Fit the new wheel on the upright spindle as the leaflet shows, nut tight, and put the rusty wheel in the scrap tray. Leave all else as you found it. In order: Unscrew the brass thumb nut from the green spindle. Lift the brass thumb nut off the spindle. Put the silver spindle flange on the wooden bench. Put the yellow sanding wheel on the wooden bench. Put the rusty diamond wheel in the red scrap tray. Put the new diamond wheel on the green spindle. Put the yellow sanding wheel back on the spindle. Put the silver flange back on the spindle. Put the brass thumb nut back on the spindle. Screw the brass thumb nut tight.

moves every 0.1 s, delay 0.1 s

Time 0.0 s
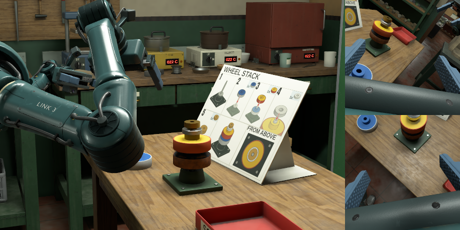C513 R479555555528574562594490469110e476557462 L442568655571507430434473430110e356603648

hold
B505499496
B517497484
B533493470
B546490459
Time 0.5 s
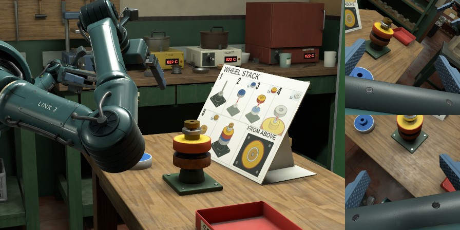C513 R485554553531573560593490465110e478557460 L452568654568507427431473433110e367603652

B550489455
B547490458
B536492467
B521495481
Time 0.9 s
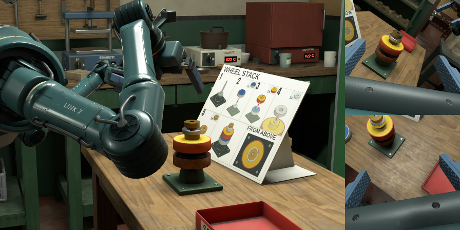C513 R505555546538574556588490454110e486557454 L485568650559507419423472442110e398603658

hold
hold
hold
hold
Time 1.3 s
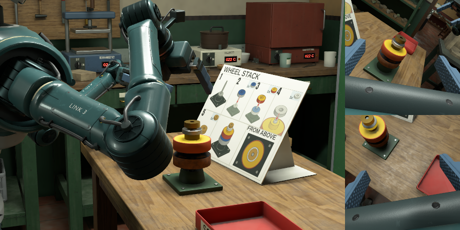C513 R506555545538574556588490453110e487557453 L487568649558507419423473443110e401603658

hold
hold
hold
L501500499
L502500496500501501500
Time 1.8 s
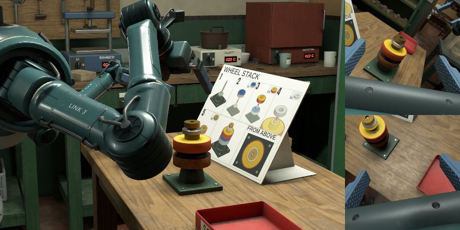C513 R506555545538574556588490453110e487557453 L487568649558507419423473443110e401603658

L506500491500503502500
L510499484501505504500
L514499476501507506500
L516499470502509508500
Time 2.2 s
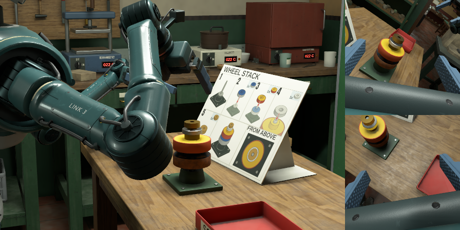C513 R506555545538574556588490453110e487557453 L490568644553510416421470447110e404602659

L518499463503511509500
L519499458506511511500
L518499454508512512500
L516500452511512513500
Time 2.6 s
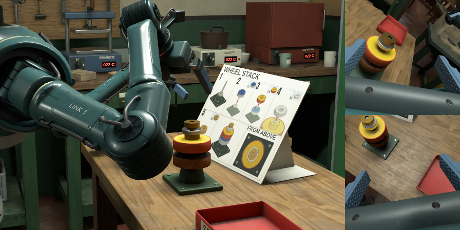C513 R506555545539574556588490453110e487557453 L499568626534524409419459459110e419595658

L514502450514511514500
L512505452517509515500e535469497
L510507456520508515500e534465497
L508509462523506514500e533462495
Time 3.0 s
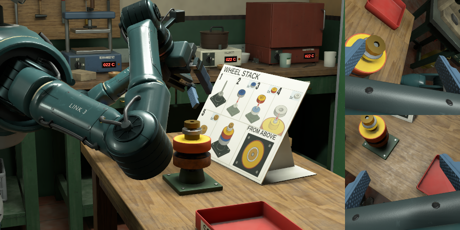C513 R506555545539574556588490453110e487557453 L505570605513550414423451460110e434582657

L506511468525503513500e531460493
L506512476527501511500e527459492
L505512485529498509500e524458491
L506511494529496507500e520458491
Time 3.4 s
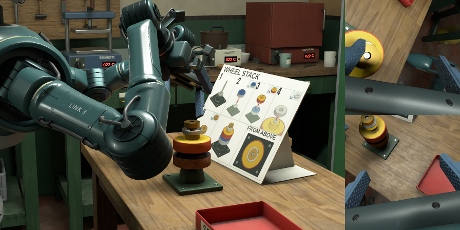C513 R506555545539574556588490453110e487557453 L507574595500577436429455446110e444569654

L507509502528494505500e517460490
L507507508526493503500e514462490
L507503511524492502500e509466491
L507500514522492500500e507472491
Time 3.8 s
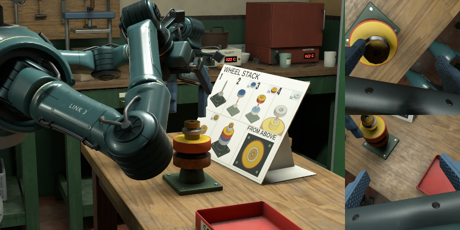C513 R506555545538574556588490453110e487557453 L510578597497597474439478424110e452549649

L507499514519492499500e504477491
L506498513515493499500e504478493
L504497510511495499500
L502498507507497499500
